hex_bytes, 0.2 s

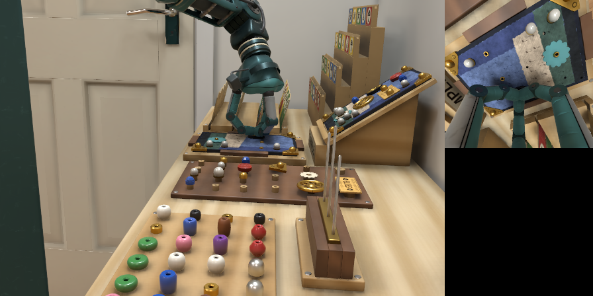R 71 234 920, 1 100 1, -47 0 88, 0, tips 0 -6 134, 6 4 135, -6 4 135. Base. Camera 248, 0 27 96, 100 -2 0

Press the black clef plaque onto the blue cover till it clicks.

7ED7FA7458017F97F0C77800800800800800800800800800800800800
